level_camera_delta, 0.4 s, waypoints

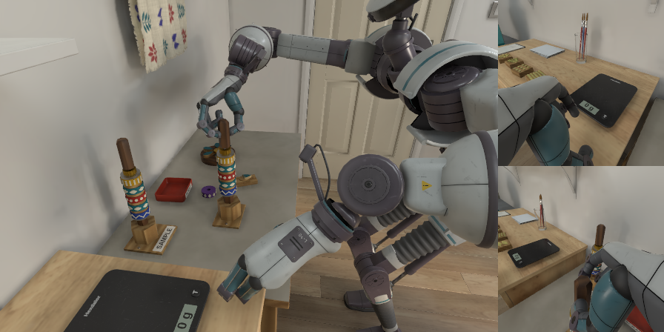R -75 339 734, 16 87 -46, -93 -2 -37, 9, tips 25 36 133, 33 76 136, 9 56 79. L -11 421 352, -35 87 35, 69 -1 72, 36, tips 23 -19 141, 23 -97 143, 8 -54 93. Camera 605, -1 50 86, 100 2 0

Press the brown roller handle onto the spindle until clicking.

R500514500500499501491t501520491i498481488m500500500 L499501500500500500499t500500500i500499501m500499500
